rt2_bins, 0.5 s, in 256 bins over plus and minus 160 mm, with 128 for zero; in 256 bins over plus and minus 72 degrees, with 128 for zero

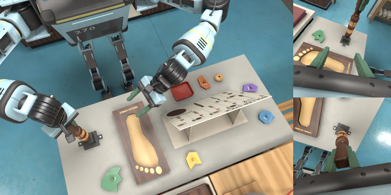R 540 -208 294, 0 0 -100, 56 -83 0, 25. L 545 45 303, 13 -75 -64, -99 -17 0, 66. Base. Camera 804 3 1052, -35 12 -93, 34 94 0

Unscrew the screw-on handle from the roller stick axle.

0 128 128 128 128 128 129 160 128 128 128 128 128 128 103 128 128 128
